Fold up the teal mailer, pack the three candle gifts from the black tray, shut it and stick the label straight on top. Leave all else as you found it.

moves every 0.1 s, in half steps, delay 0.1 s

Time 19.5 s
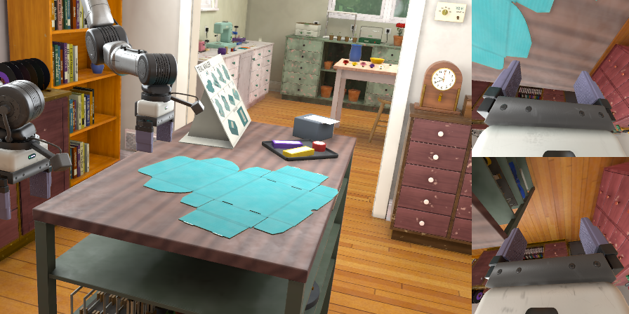C517 R410597458500600500469500405094e332528466 L456592545500600500470500405094e412542614

B500471500
B500480500
B500490500
hold
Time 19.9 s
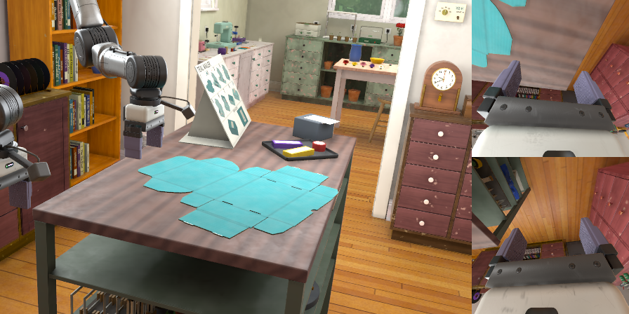C517 R407597449500600500469500405094e329528457 L453592536500600500470500405094e409542605

hold
hold
hold
hold
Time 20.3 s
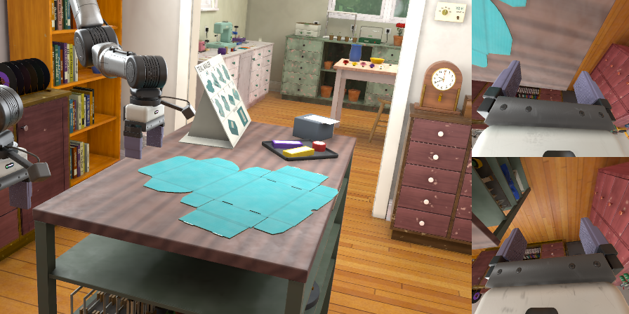C517 R407597450500600500469500405094e329528457 L453592537500600500470500405094e409542605

hold
R500500500500500500460 L500500500500500500460
R500500500500500500460 L500500500500500500460
R500500500500500500460 L500500500500500500460
hold
R500500500500500500460
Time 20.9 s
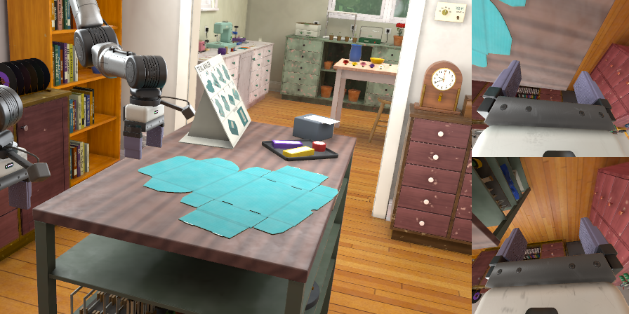C517 R407597450500600500469500405085e329528457 L453592536500600500470500405093e409542605

R500500500500500500460 L500500500500500500460
R500500500500500500460 L500500500500500500460
R500500500500500500460 L500500500500500500460
R500500500500500500460 L500500500500500500460
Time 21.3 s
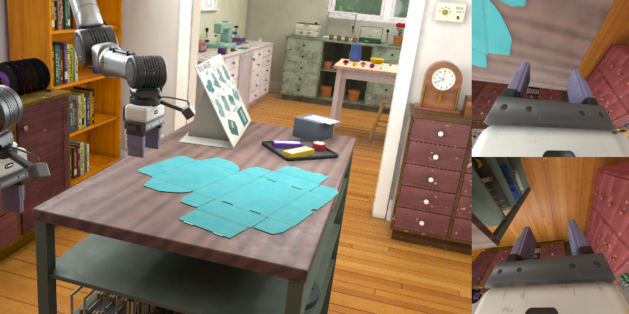C517 R407597450500600500469500405044e329528457 L453592536500600500470500405052e409542605

R500500500500500500460 L500500500500500500460
R500500500500500500465 L500500500500500500460
L500500500500500500466
hold
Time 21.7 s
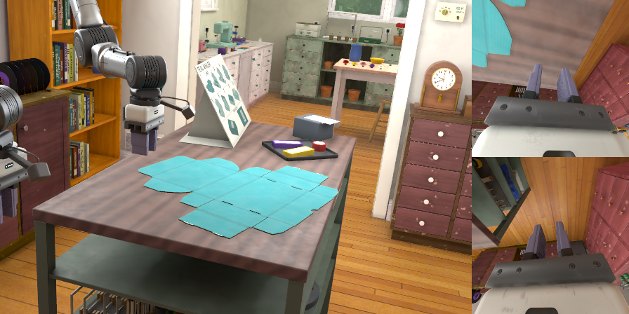C517 R407597450500600500469500405013e329528457 L453592536500600500470500405021e409542605

hold
hold
hold
hold
